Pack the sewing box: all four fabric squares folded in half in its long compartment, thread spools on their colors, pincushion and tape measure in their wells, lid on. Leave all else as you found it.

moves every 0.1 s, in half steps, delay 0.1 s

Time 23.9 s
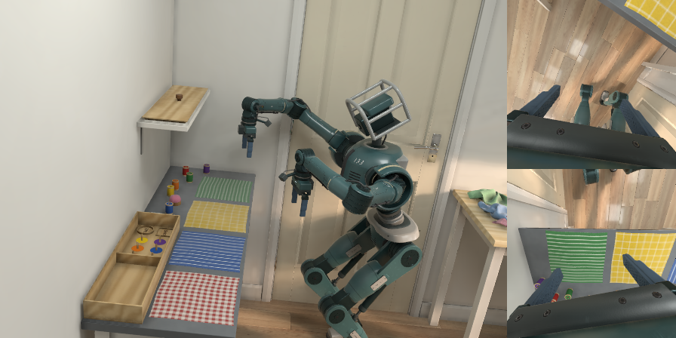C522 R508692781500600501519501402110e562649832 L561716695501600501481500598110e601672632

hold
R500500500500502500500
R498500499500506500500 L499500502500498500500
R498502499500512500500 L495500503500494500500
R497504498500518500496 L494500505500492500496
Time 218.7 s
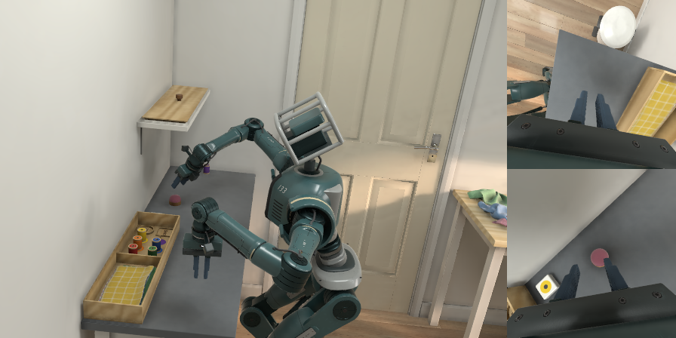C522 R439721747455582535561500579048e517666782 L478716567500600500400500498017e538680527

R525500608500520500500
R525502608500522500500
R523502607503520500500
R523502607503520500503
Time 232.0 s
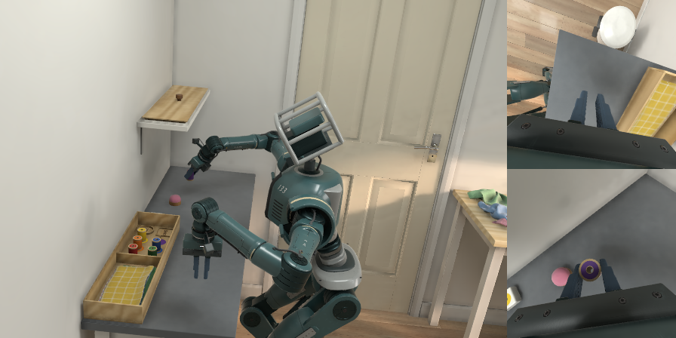C522 R445721765450582528548500588031e534679791 L478716567500600500400500498017e538680527

R487496416499490502500e452482483
R487496416500490500500e449482481
R487496416500488500500e447484477
R485498415498488499500e445480473
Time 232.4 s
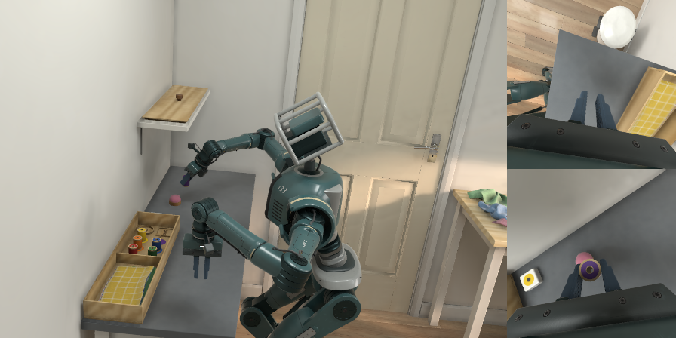C522 R442721747448582524542500591031e522675787 L478716567500600500400500498017e538680527

R485498415500490500500
R486498413500490500500
R488500415499488502500
R486498413499488502500
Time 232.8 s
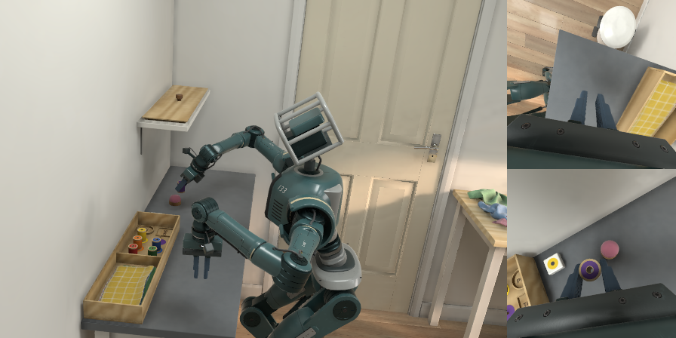C522 R440720728446582520534500594031e510672779 L478716567500600500400500498017e538680527

R485498415500488500500e446482453
R487498416500490500500e448482449
R487498416500490500500e451486446
R487500416498488499500e455490447
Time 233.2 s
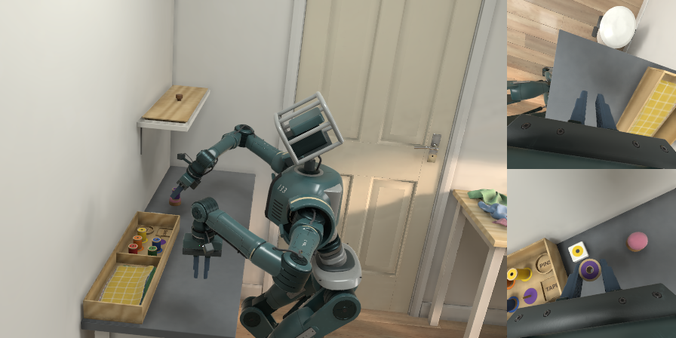C522 R437720709444582515526500597031e498669767 L478716567500600500400500498017e538680527

R487498416498488499500
R488498417500490500500
R488500417499490502500
R487500422499490502500
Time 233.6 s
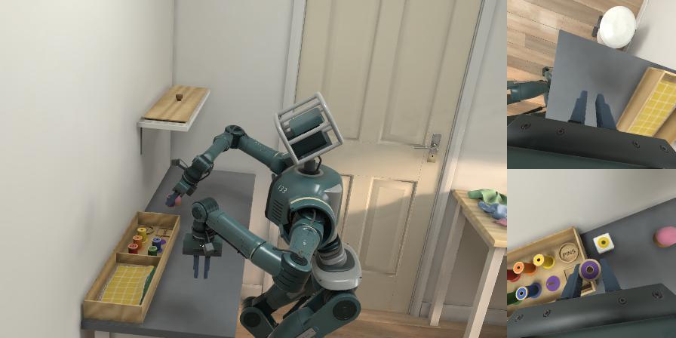C522 R435720691444582511518500598031e489667754 L478716567500600500400500498017e538680527

R487500422500490500500
R489504420500488500500
R489512420499488502500e475500438
R489522430499490502500
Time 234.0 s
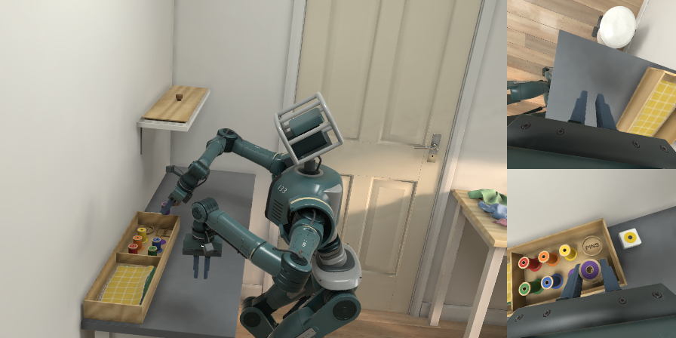C522 R432721673443582506510500599031e483668740 L478716567500600500400500498017e538680527

R491528443500494500500
R494532462500496500500
R496528482
R499528494
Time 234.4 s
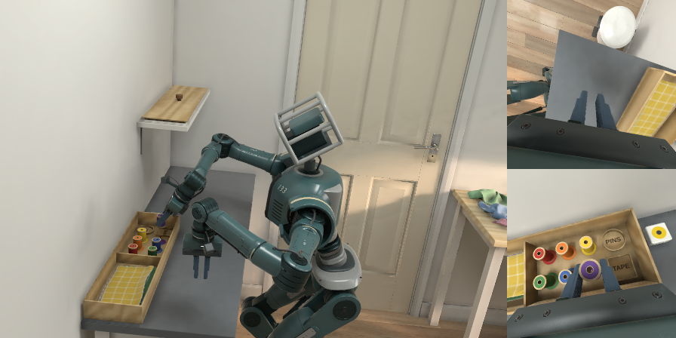C522 R431727662443582503506500600031e480671733 L478716567500600500400500498017e538680527

R501526498
R500520500
R500512500
hold
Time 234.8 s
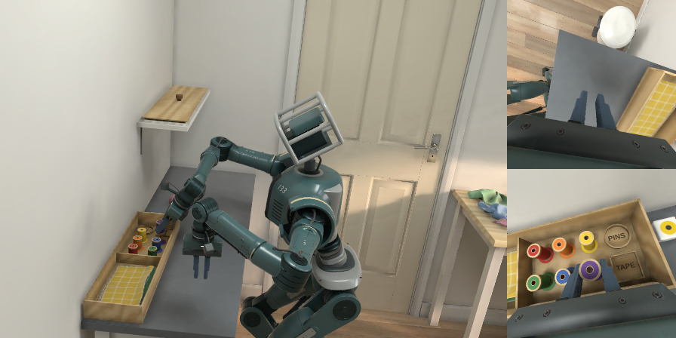C522 R431732662443582503506500600031e480673732 L478716567500600500400500498017e538680527

hold
hold
R500502500
R500504500
R500506500
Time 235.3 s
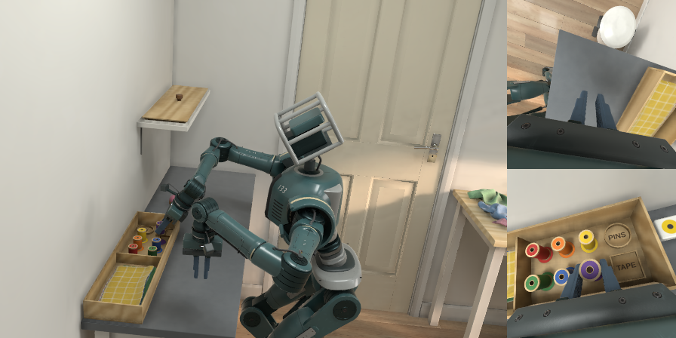C522 R431733662443582503506500600031e480674732 L478716567500600500400500498017e538680527

R498508499
R498512499
R500514500
R500514500
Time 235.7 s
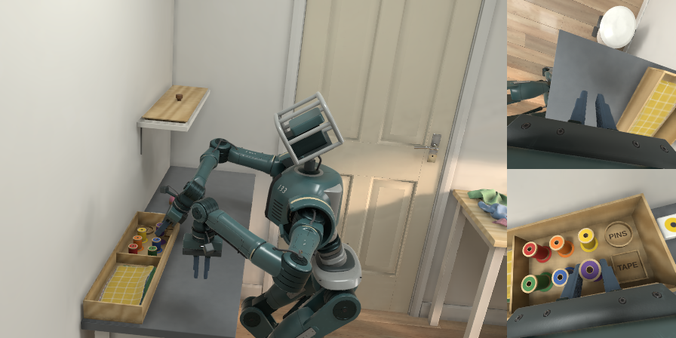C522 R431735662443582503506500600031e479675732 L478716567500600500400500498017e538680527

R500512500
R500512500
R500514500
R500514500
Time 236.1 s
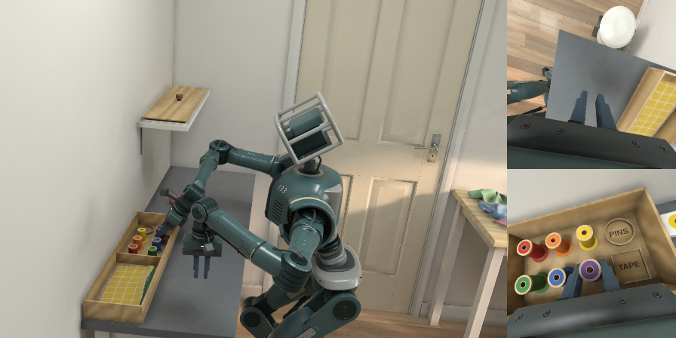C522 R431738662443582503506500600031e479677732 L478716567500600500400500498017e538680527

R500512500
R500512500
R500510500
R500506500
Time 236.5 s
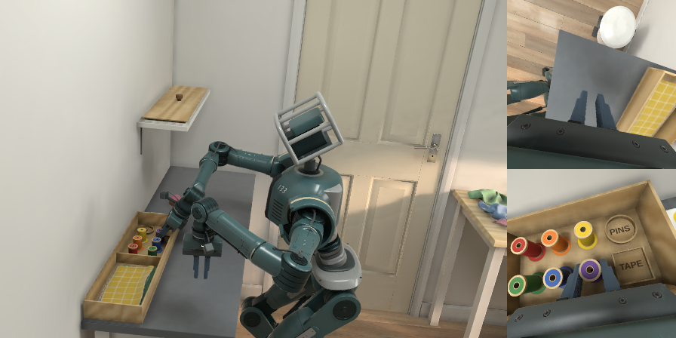C522 R431740662443582503506500600031e479678731 L478716567500600500400500498017e538680527

R500504500
hold
hold
hold
R500500500500500500512
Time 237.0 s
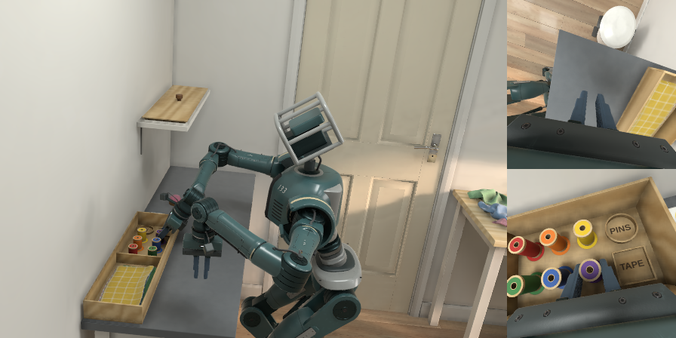C522 R431741662443582503506500600031e479678731 L478716567500600500400500498017e538680527

hold
hold
hold
hold
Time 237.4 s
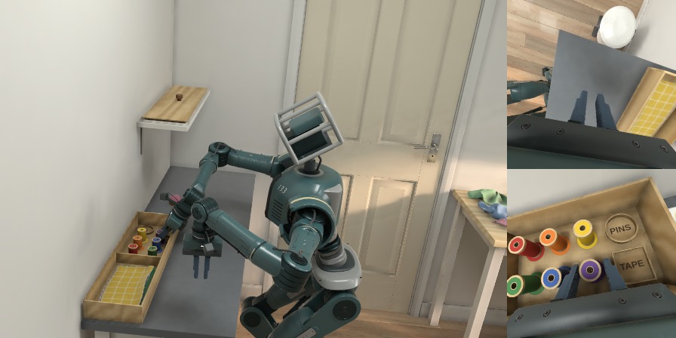C522 R431741662443582503506500600043e479678731 L478716567500600500400500498017e538680527

hold
R502494501
R502488501
R500480500
R498472499
R500462500
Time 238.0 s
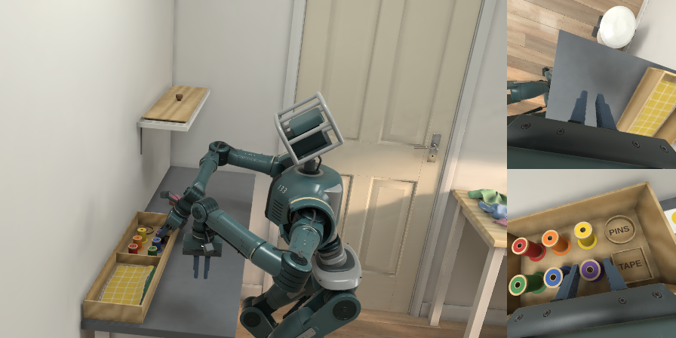C522 R431738662443582503506500600043e479676732 L478716567500600500400500498017e538680527

R499458504e505474506
R500452520e510470520
R502450537500500497500e516468538
R503458551e519478550
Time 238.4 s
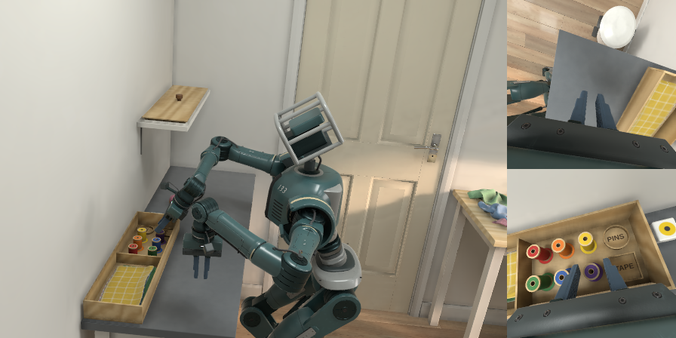C522 R431728665443582503506500600043e481670736 L478716567500600500400500498017e538680527

R504472559500500497500e521488554
R505486562501500496500
R505490562501500496503
R508492565499500494500
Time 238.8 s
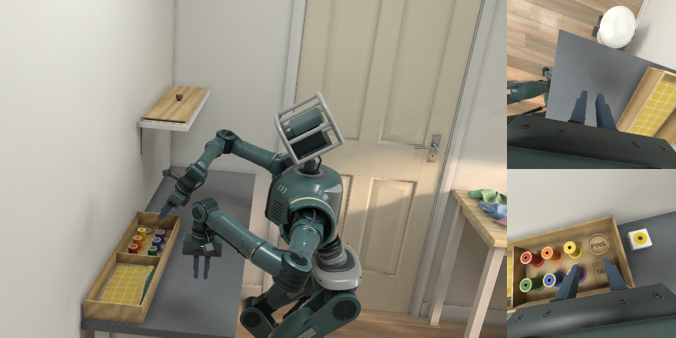C522 R432722678445584503506500600043e486668749 L478716567500600500400500498017e538680527

R510496566499500494503
R508496567
R508496567501500496504
R510498569499500494500
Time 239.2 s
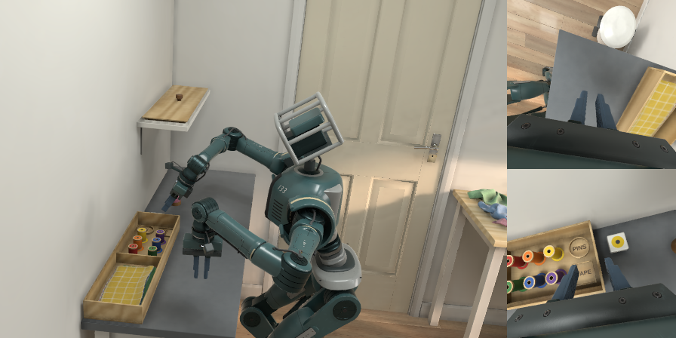C522 R433721692448585503505500600053e493670761 L478716567500600500400500498017e538680527

R508500567499500494504e540500549
R506500568
R504502566501500496504
R501506567
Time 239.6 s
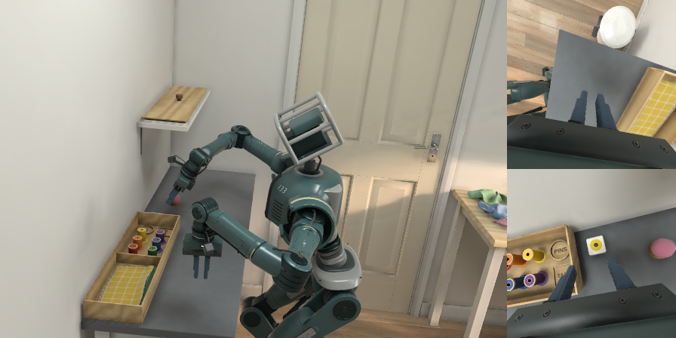C522 R435721707451587502505500600060e502671771 L478716567500600500400500498017e538680527

R498506567501500496504
R498508567499500494500
R495510565499500494503
R494512566
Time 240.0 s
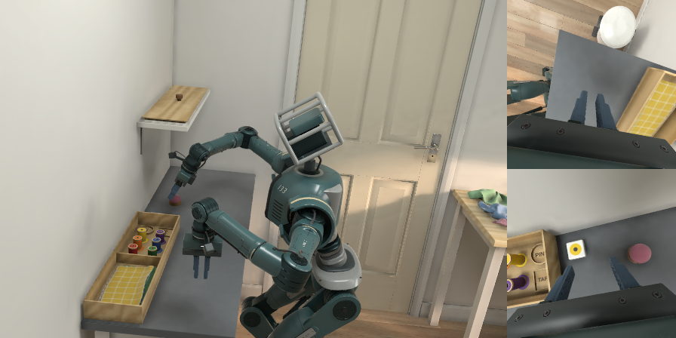C522 R434722722454589502505500600068e509674778 L478716567500600500400500498017e538680527

R497510566500502497503
R498510567500502497500e532502520
R500512566500500497500e531506519
R502512560500500497500e529508518
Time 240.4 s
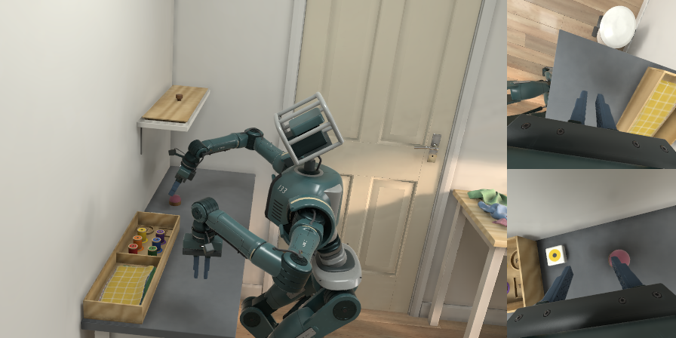C522 R433725736456590502505500600071e516676783 L478716567500600500400500498017e538680527

R503512551e523506513
R500508538501500498500e515510509
R501506531e512508507
R501506521
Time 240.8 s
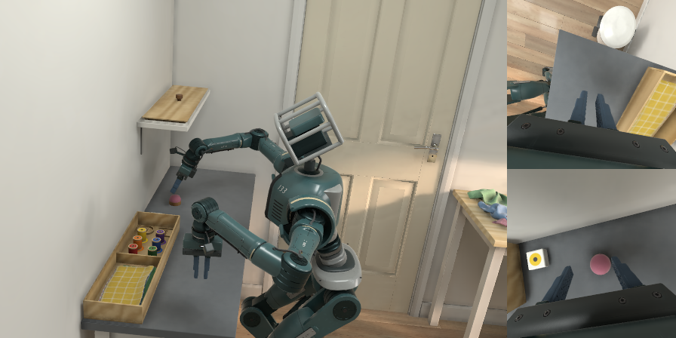C522 R433727746457590502505500600071e520677786 L478716567500600500400500498017e538680527

R501504511
hold
hold
R500500500
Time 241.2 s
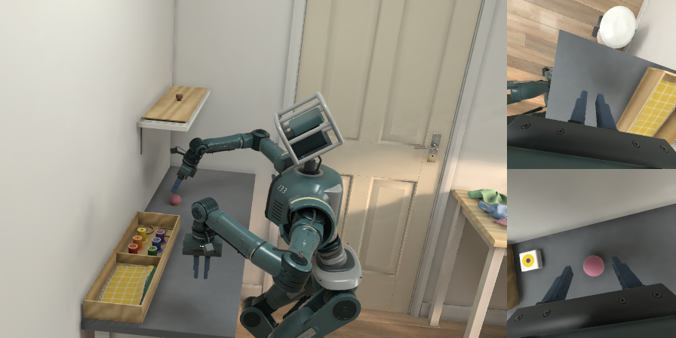C522 R433728749457590502505500600071e521678786 L478716567500600500400500498017e538680527

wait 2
R500502500
R500508500
R500516500
R501522498
R501526498
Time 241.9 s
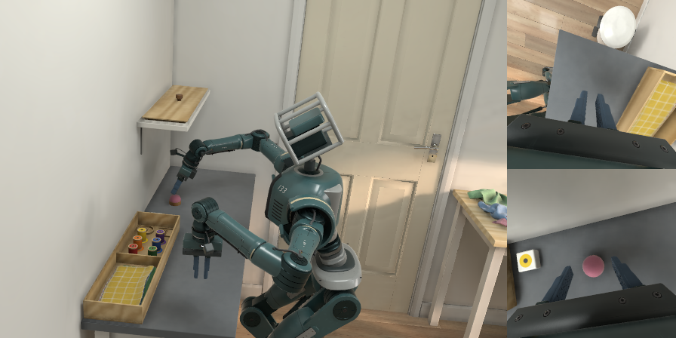C522 R433731749458591502506500600071e521679786 L478716567500600500400500498017e538680527

R500526500
R500528500
R501528498
R501526498
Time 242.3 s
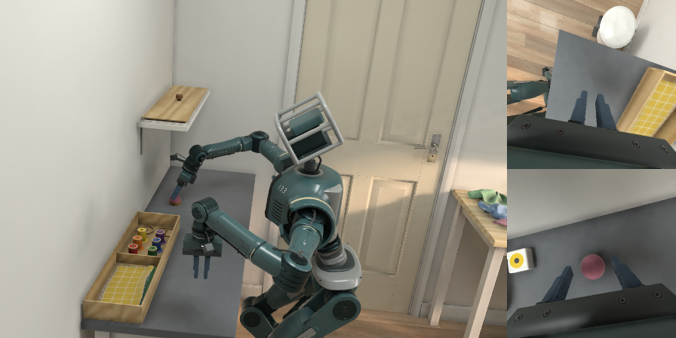C522 R434737749458590502505500600071e521680786 L478716567500600500400500498017e538680527

R501528498
R500526500
R500524500
R500518500
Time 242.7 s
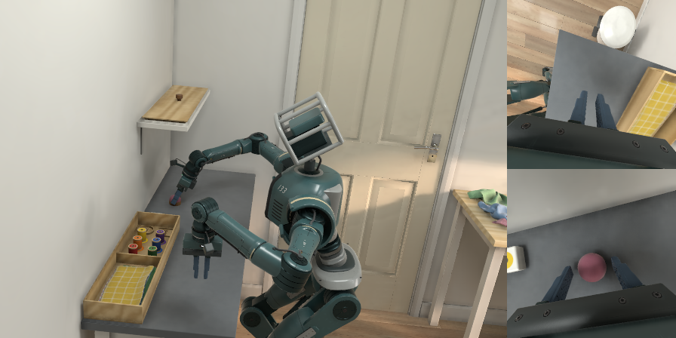C522 R434743748458590502505500600071e520682786 L478716567500600500400500498017e538680527

R500510500
hold
hold
hold
R500500500500500500460
